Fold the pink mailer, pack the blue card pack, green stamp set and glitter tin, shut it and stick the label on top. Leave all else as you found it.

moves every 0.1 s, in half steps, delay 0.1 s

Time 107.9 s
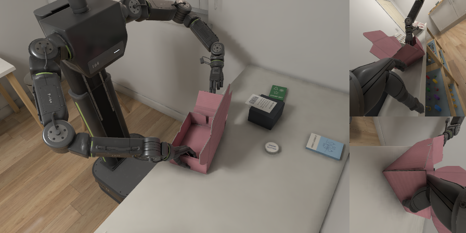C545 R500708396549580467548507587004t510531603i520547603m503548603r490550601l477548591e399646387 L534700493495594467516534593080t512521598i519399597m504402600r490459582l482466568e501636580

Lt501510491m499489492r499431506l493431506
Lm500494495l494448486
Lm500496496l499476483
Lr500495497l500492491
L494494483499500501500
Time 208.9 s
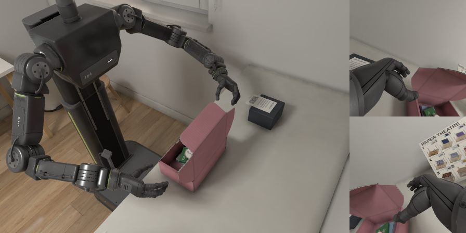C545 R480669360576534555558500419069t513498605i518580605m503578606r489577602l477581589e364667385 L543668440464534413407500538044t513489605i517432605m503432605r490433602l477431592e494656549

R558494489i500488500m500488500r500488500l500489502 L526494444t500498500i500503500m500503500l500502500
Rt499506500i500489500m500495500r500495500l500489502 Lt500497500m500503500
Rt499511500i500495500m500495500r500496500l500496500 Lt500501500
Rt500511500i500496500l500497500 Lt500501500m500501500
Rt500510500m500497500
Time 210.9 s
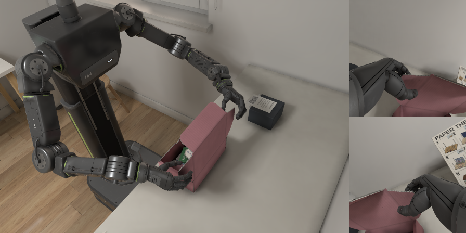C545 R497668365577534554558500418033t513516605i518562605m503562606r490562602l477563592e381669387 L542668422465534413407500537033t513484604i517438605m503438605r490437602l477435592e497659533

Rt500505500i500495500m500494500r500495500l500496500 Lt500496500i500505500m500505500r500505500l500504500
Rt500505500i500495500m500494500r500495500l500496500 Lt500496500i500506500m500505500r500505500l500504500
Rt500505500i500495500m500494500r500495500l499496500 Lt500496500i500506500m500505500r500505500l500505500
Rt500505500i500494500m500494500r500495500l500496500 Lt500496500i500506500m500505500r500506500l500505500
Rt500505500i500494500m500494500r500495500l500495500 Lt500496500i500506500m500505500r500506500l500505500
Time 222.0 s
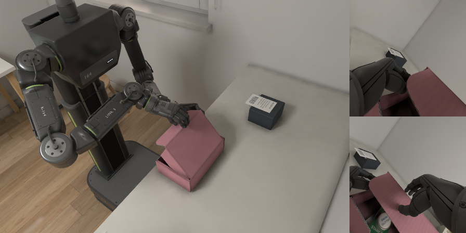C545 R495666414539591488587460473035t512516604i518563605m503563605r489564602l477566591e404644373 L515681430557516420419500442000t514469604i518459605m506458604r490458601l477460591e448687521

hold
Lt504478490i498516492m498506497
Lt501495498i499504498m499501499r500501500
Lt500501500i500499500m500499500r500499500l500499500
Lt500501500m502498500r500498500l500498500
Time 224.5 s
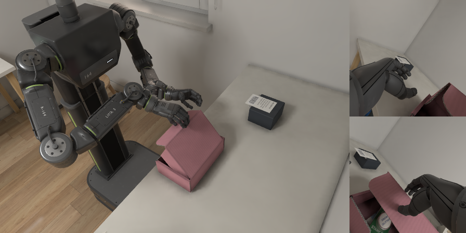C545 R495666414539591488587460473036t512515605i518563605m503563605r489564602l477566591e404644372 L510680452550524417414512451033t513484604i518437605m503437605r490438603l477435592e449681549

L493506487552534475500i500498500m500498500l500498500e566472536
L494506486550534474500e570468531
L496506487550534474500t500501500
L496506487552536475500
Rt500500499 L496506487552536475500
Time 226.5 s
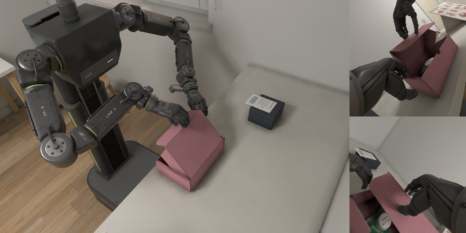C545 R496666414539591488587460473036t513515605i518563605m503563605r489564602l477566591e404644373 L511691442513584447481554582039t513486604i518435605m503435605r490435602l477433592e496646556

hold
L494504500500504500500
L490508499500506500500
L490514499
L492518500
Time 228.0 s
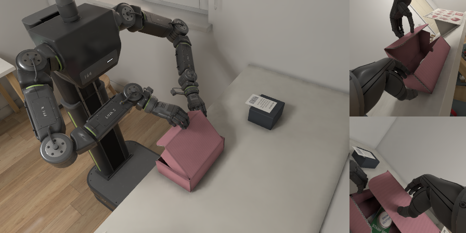C545 R495669414539591487587459471044t514511604i518567605m503567605r489568602l477569591e403646373 L510696442511583446484555582040t513486604i518433605m503435605r490435602l477433592e494649555

R504540496t499496501i500502500m500502500r500502500l500502500e497510506
R503540497i500502500m500502500e497510506 Li500505500
R504536496501500501500t499498500 Li500505500
R504532496t499502500m501500500l500499500
R504528496499500496500t499509500i500496500m500497500r500495500l500494500 Li500505500
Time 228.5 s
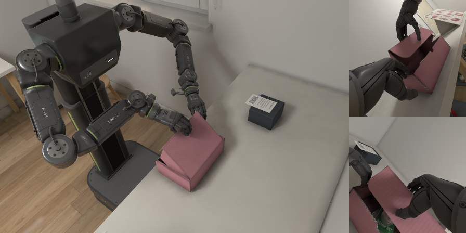C545 R496677413538592487587460470052t513506605i517571605m503569605r489570602l477572591e402649374 L510696442511583446484555582040t513487604i517433605m503435605r490435602l477433592e494649555

R500526497496500490500i500495500 Li500506500
R496524499494500486500t500508500r500495500
R494524500495500485500i500495500
R493526502495500485500m500497500 Li500507499
R492530503496500487500t501503500i500495500m500497500
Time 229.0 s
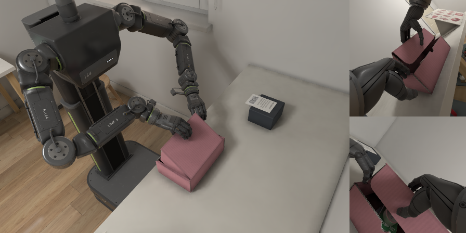C545 R496681413546588485583452472046t512511605i517571605m503569605r489565602l477566591e399653376 L510696442511583446484555582040t513487604i517433606m503435605r490435602l477433592e494649555

R490534504497500489500t500499500i500497500m500498500r500499500
R489536506497500492500t500497500i500498500m500498500r500499500 Li500507499
R489534506t499496500i500497500m500497500r500498500l500501500
R493518502501500501500m500499500l500502500 Li500508499
R492510500503500506500t499501500i500501500m500501500r500501500l500503500
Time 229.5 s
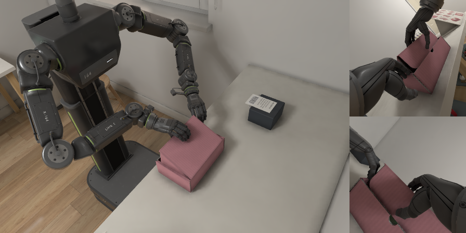C545 R495686414552583482579445473054t514505605i517573605m503571605r489566602l477566591e396657378 L510696442511583446484555582039t513487604i518434605m503435605r490435602l477433592e494649555

R492508500503500508500t499499500i500503500m500503500r500504500l500505500
R492506500503500508500t499495500i500507500m500508500r501511500l500511499
R490508502503500508500t499497500i500503501m500505500r501511500l500506500
R489512503503500511500t500493500i500507500m501509500r501514499l500507498 Li500508500
R486516506505500515500t500497500i500504500m501505500r500506500l500504498
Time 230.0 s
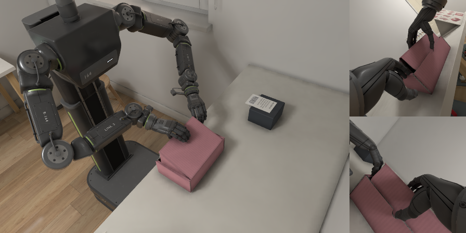C545 R493688414548586484582449472065t513502605i518581605m503579605r490578602l477576591e395657378 L510696442511583446484555582039t513487604i518434605m503435605r490435602l477433592e494649555

R485522507506500517500t500493500i500507499m501509499r500506500l500508497e508494497
R487524507506500517500l500504498 Li500508499
R489526506r500502500l500502499
R493526504l500501499 Li500509499
R496526504i500497501m500499501l500501500
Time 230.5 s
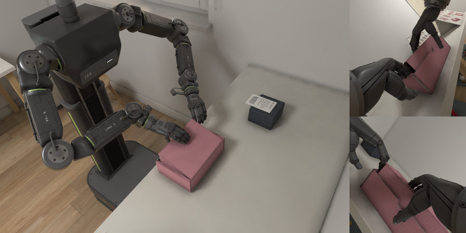C545 R490692416539591486586458471081t513494605i518590604m504590604r490586602l477583588e396657377 L510696442511583446484555582039t513487604i518435606m503435605r490435602l477433592e495649555

R497524503i500496501m500498501
R499520501m499497501r499499500l500499501
R499516501501500501500i500496502m500496501l500501500
Ri500495502m500496501
R497506500i500495502m500495501 Li500509498
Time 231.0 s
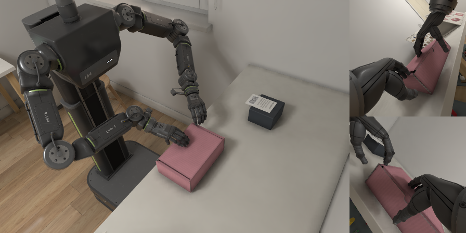C545 R489697416539591487586459471081t513494605i517588604m503588605r489585602l477584588e395658379 L510696442511583446484555582039t513487604i518435606m503435605r490435602l477433592e495649555

Ri500494502r501500500
Rm500494501
Rm500494501 Li500509499
Rm500494501
Rm500494501
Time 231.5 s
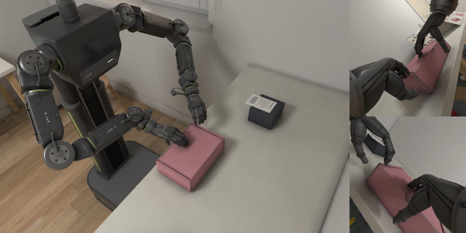C545 R490697416539591487586459471079t513494605i517585606m503586605r490585602l477584588e395658379 L510696442511583446484555582039t513487604i518434605m503435605r490435602l477433592e495649555

R496496499t500502500i500497501m500495501r500497500l500497501 L497500503t500497500i500504500m500503500r500503500l500503500
R490466493501496501500t500508500i500494500m500491500r500491500l500493503 L499468507507494501500t500495500i500501500m500505500r500505500l500506500
R480436483500492500500t500511500i500491500m500489500r500488500l500489503e485460466 L502434518511486503500i500501500m500505500r500506500
R463426464500490500500t500510499i500492499m500489499r500488500l499487502e459446450 L504416542513480504500t500496500i500499500m500504500
R441440446500490500500t500510499i500492499m500488499r500488500l499489500e431440445 L504420565514478505500t500492499i500505500
R425458434500488500500t500511500i500490500m500488500r500488500e406440448 L507432582514480505500t500499500i500502500
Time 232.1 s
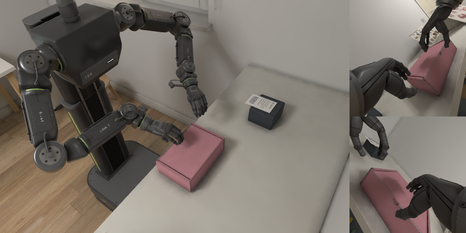C545 R484686411539591489588459475053t513507604i517574605m503572605r490570602l477566593e389651371 L511684449514587453474549583029t513480604i518436605m503441605r490441602l476439592e497638561

R419468428499488499500t500512500i500489500m500488500r500489500l500495499e392434454 L510442585513480504500t499500500i500505500
R419472425499488499500t500510500i500488500m500495500r500495500 L508460566510484501500t500493498i500504499m500502499
R422474425501490499500t500503500i500495500m500495500r500497500 L504476542507490501500t502481494i499509498m500505498
R422474425501488499500t500503500i500495500 L500490520t501500500i499500500m501500500
R422476425500488500500t500507499i500496499m500497500 L500496508t500508502i500499501m500498501
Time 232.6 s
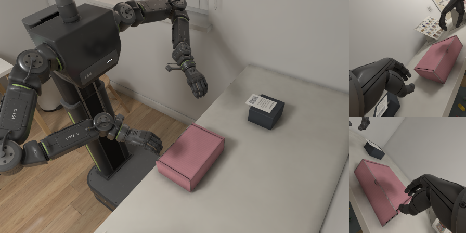C545 R467680394541591493589458483029t513518604i517561606m503560605r490560602l477561592e363636364 L513676462517591461464542583011t514468601i517444604m503444604r490441602l476439592e495625570

R419474425500488500500t500501500i500498500
R425476431500490500500t501507498i500495499m500498499
R447482451t500498500i500501500m500500501
Rm500500501
Rm500501500
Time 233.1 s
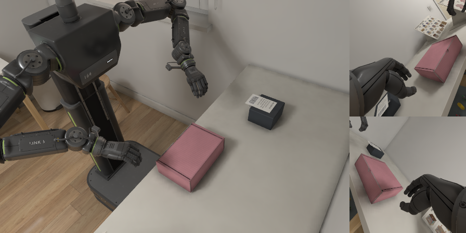C545 R453675382542591495590458489023t513522604i517558605m503559606r490559602l477561592e345622366 L513675462517591461464542583025t513480604i518442605m503442605r490441602l476439592e495625570

Rt500498501 L500500500
hold
hold
hold
L531508519489488492500
L566516536478478482500
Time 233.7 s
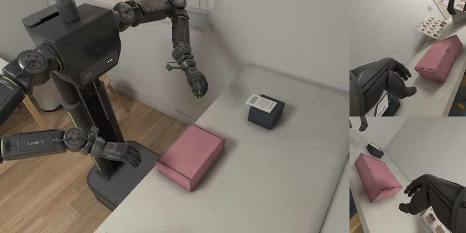C545 R453676382542591495590458489026t513520605i517559605m503559605r490559602l477561592e345622366 L513675462517591461464543583025t513480604i518442605m503442605r490441602l476439592e494625571

L587524551471470475500e481508517
L590524553470470474500
L590524551468470475500
L590524548468470475500
L590524548467468474500
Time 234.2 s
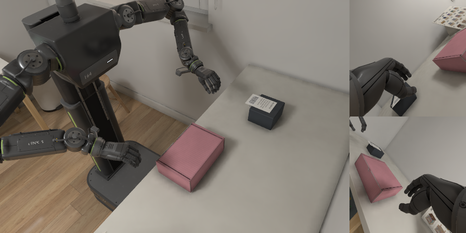C545 R453676382542591495590458489026t513520605i517559605m503559605r490559602l477561592e345622366 L533680472541576449457565563025t513480604i518442605m503441605r490441602l476439592e491629573

L591526546468468472500
L591532538468468472500
L591540524470468474500
L585552498476474479500
L576556479481480485500
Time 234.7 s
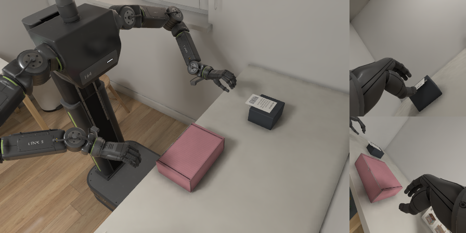C545 R453676382542591495590458489026t513520605i517559605m503559605r490559602l477561592e345622366 L555687480566552446461585535025t513480604i518442605m503441605r490441602l476439592e489646566

L549542475
L522520485496494496500
L504504496
hold
hold
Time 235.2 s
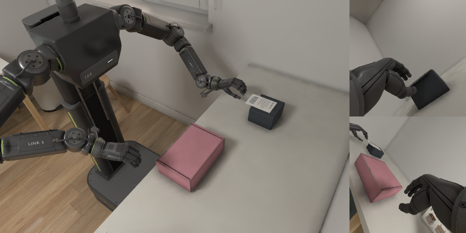C545 R453676382542591495590458489026t513520605i517559605m503559605r490559602l477561592e345622366 L563693476572546448463589527025t513480604i518442605m503441605r490441602l476439592e489654558

hold
hold
L500498500
L501498501
hold
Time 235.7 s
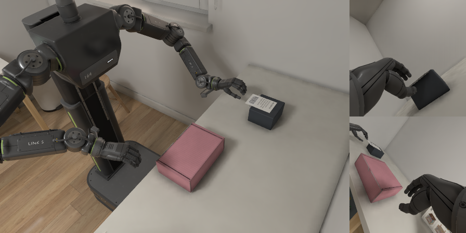C545 R453676382542591495590458489026t513520605i517559605m503559605r490559602l477561592e345622366 L564693476572546448463589527025t513480604i518442605m503441605r490441602l476439592e489654558

hold
hold
L508498491
L519498483
L528498474
L531500474
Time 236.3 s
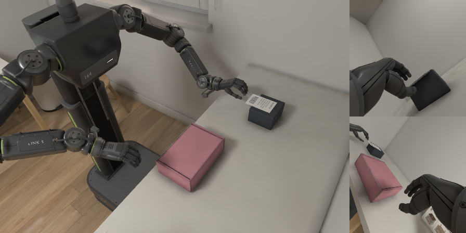C545 R453676382542591495590458489026t513520605i517559605m503559605r490559602l477561592e345622366 L566693474572546448463589527025t513480604i518442605m503441605r490441602l476439592e490656555

L529500475
L528498477
L518500484
L510504493
hold
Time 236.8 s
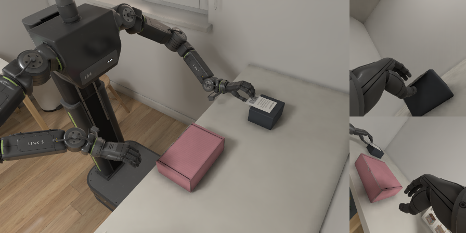C545 R453676382542591495590458489026t513520605i517559605m503559605r490559602l477561592e345622366 L572694469572546448463589527025t513480604i518442605m503441605r490441602l476439592e492657549

hold
hold
Lt500497500i500502500m500503500r500504500l500503500
Lt500495500i500505500m500505500r500506500l500505500
Lm500505500r500506500l500505500
Lt500496500i500505500m500505500r500506500l500505500
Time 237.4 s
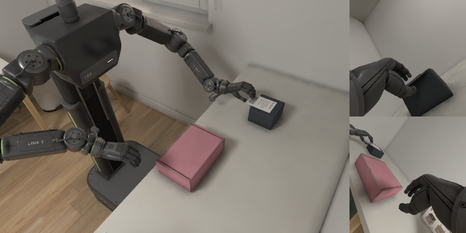C545 R453676382542591495590458489026t513520605i517559605m503559605r490559602l477561592e345622366 L572694469572546448463589527019t513476604i518445605m503445605r490446603l476442592e492658548

Lt500496500i500505500m500505500r500506500l501505500
Li500505500m500505500r500506500l501505500
Lt500496500i500505500m500505500r500506499l500505500
Lt500496500i500505500m500505500r500506499l500505500
Lt499496500i500505500m500505500l500505500
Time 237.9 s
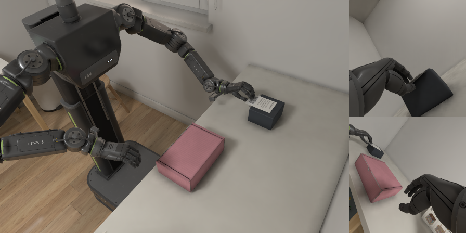C545 R453676382542591495590458489026t513520605i517559605m503559605r490559602l477561592e345622366 L572694469572546448463589527006t513471604i518452605m503452605r490454602l477450592e492658548

Lt499496500i500506500r499500500l500505500
Lt500496500i500501499m500500499r500499500l500504500
Li500500499
Lt501496498i500505498m500503498r501501500l500505500
Lt501493497i499508498m500505499
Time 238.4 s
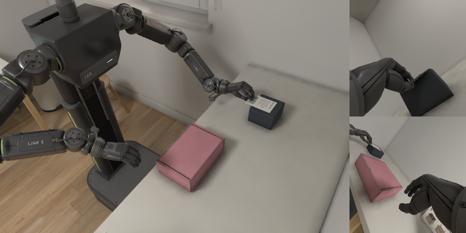C545 R453676382542591495590458489026t513520605i517559605m503559605r490559602l477561592e345622366 L572694469572546448463589527001t513467605i518453606m503453605r489455602l477456592e492658548

hold
Lt500494498
Li500506498
hold
L499500501
L497492503
L493484504
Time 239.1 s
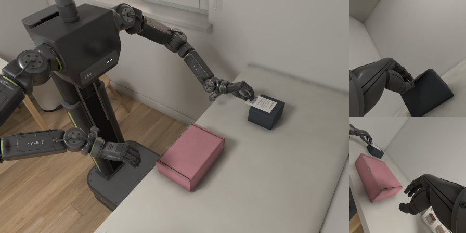C545 R453676382542591495590458489026t513520605i517559605m503559605r490559602l477561592e345622366 L572694469572545448463589527000t513467604i518456606m503455606r490456602l476460592e492657549

L489476509
L485470513
L474462522
L468456525
L465454528
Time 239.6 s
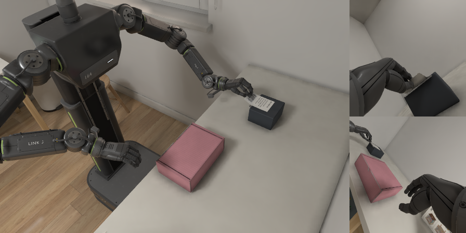C545 R453675382542591495590458489026t513520605i517559605m503559605r490559602l477561592e345622366 L569688472572546448463589527000t513466604i518457606m503456605r490456602l476460592e491654556

L465452528
L461444532
L455432535e498434557
L441422529e500422555
L427418516
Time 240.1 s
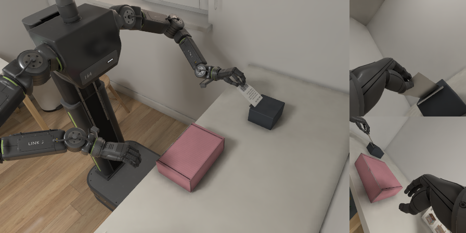C545 R453676382542591495590458489026t513520605i517559605m503559605r490559602l477561592e345622366 L561676478572546448463589527000t513466604i518457606m503456605r490456602l476460592e490641568

L413434483
L406458451499498499500
L404478427
L405490417500498500500
L405494414500498500500e493582449
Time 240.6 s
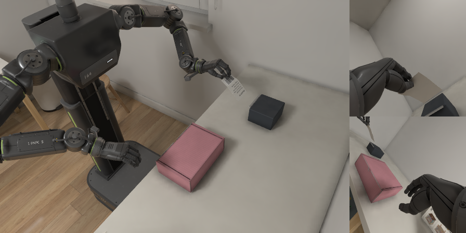C545 R453676382542591495590458489026t513520605i517559605m503559605r490559602l477561592e345622366 L541665471573545449463589526000t513466604i518457606m503456605r490456602l476460592e488642569

L404494413500498500500e490586438
L402494414499498499500e486590428
L402494414500498500500e479590418
L404494413500498500500e473588410
L409494418500498500500e462584410
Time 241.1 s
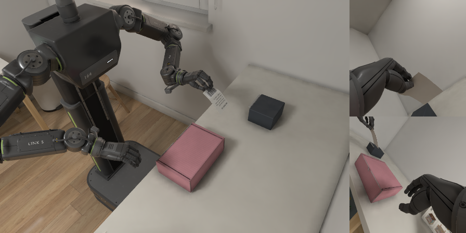C545 R453676382542591495590458489026t513520605i517559605m503559605r490559602l477561592e345622366 L520664451575546451462589525000t513466604i518457606m503456605r490456602l476460592e485662553

L437496445e465560436
Le478530468
hold
L500498503
hold
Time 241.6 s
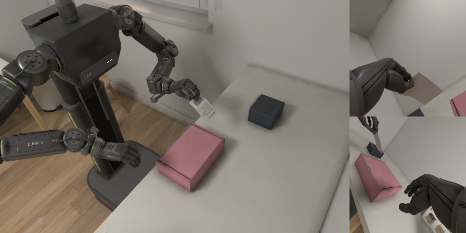C545 R453676381542591495590458489026t513520605i517559605m503559605r490559602l477561592e345622366 L510663442575545452462589525000t513466604i518457606m503456605r490456602l476460592e480670544

R501500501500498500500t500503500i500498500m500498500r500497500l500497500 L496500496
R515498495499494501500t500506500i500496500m500496500r500495500l500495500 L478502471
R531498491499488504500l500495500 L458504440e459546433
R544496486500486506500t500505500i500496500m500496500r500495500l500495500 L445504416500502500500e447554410
R546496484500484506500t500505500i500496500m500496500r500495500l500495500 L440504409e450546402
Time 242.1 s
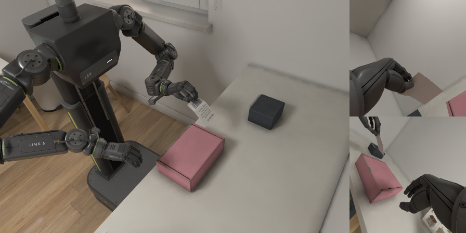C545 R457676380540591497591460493017t513525605i517555605m503555605r490555602l477556592e350623364 L506664435575545452462589525000t513466604i518457606m503456605r490456602l476460592e475676535

R548496485499484507500t500505500i500496500m500496500r500495500l500495500 L439504408e460534403
R546496486499484507500t500505500i500496500m500496500r500495500l500495500 L440504409e466524403
R548496488499484507500t500505500i500496500m500496500r500495500l500495500 L450510408499504501500
R549494489500484506500t500505500i500496500m500496500r500495500l500495500e563470483 L464516407
R551496491499484507500t500505500i500495500m500496500r500495500l500495500 L497528414
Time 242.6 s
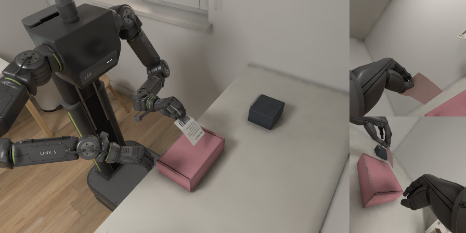C545 R467675377536593501593464505004t513532605i517549605m504549605r490547602l477549592e362620360 L494666414574545451462589525000t513466604i518457606m503456605r490456602l476460592e467682513

R551498493499484507500i500495500m500496500r500496500l500496500 L524540426500502500500
R549500498499484507500i500495500m500495500 L525550457
R550500503499484507500i500496500m500495500 L508554489500502500500
R548502505497484506500t501511496i500495498m500498499e576462499 L489554512
R548502510497484506500t502520492i499490496m500497498e568482502 L479548522
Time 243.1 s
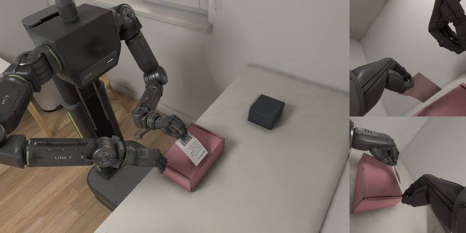C545 R478676376530595505594470517000t513535605i517544606m503543605r490542602l477544592e378611358 L495675402574545450463589525000t513466604i518457606m503456605r490456602l476460592e465681506

R548506513497484506500t502520491i499490495m500497498e559504505 L478544523
R547508518499484507500t502515493i499491496m500497498 L478542520
R546510519499484507500t501504498i500496498m501500500 L481542517e493504513
R543508522500484506500t501501499i501497499m500501500 L485538516
R529504516 L489526512
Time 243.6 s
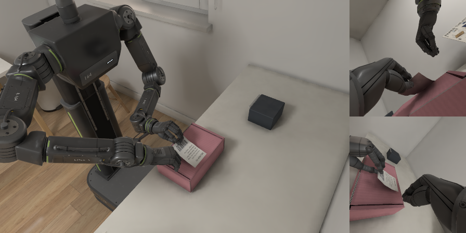C545 R490678379524597508592475531000t512538604i518545606m504544605r490542602l477544592e390614360 L490686406574545450463589526000t513466604i518457606m503456605r490456602l476460592e463683510

hold
Rm500499500
hold
hold
Ri499497499
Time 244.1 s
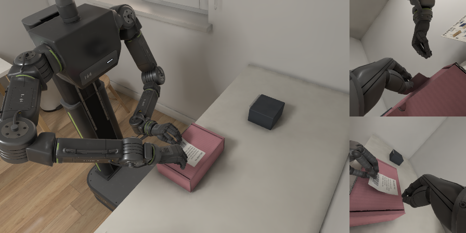C545 R492678379523597508591475532000t512538604i519545606m503544605r490542602l477544592e392615360 L490688407574545450463589526000t513466604i518457606m503456605r490456602l476460592e462683510

L499498504
R500498506
hold
L499498504
hold
